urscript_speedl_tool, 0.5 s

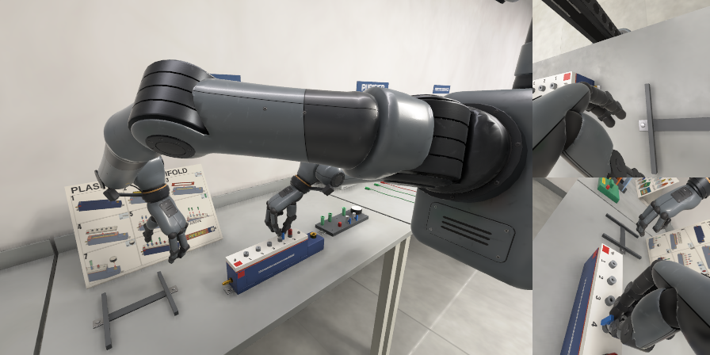R 35 366 634, -4 100 6, -96 -2 -27, 1, tips 17 37 123, 24 54 125, 6 55 124, -14 42 56. L -283 357 545, -38 90 22, -84 -44 31, 72, tips 17 -2 124, 28 -91 125, 6 -91 125, -13 -41 67. Base. Camera 491, -1 30 95, 100 2 0

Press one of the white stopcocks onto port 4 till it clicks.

speedl(in_tool([0.002, -0.001, 0.028, 0.01, 0.00, -0.03]), a=5) # right
rq_move(255) # right
set_thumb([0.000, 0.000, 0.000]) # right
set_index([0.000, 0.000, 0.000]) # right
set_middle([0.000, 0.000, 0.000]) # right
set_ring([0.000, 0.000, 0.000]) # right
speedl(in_tool([0.000, 0.000, 0.000, 0.00, 0.00, 0.00]), a=5) # left
rq_move(63) # left
set_thumb([0.000, 0.000, 0.000]) # left
set_index([0.000, 0.000, 0.000]) # left
set_middle([0.000, 0.000, 0.000]) # left
set_ring([0.000, 0.000, 0.000]) # left
set_base([0.000, 0.000, 0.000])
